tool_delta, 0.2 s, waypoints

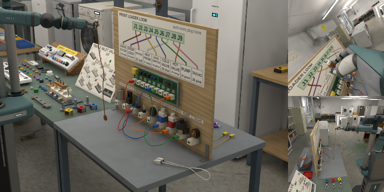R -247 386 2195, 74 19 64, 65 3 -76, 6, tips 16 32 124, 15 60 126, 7 45 63. Base. Camera 995, 0 33 94, 100 1 0

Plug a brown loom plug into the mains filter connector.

R500499500500500500494t500508498i502490497 B451501484
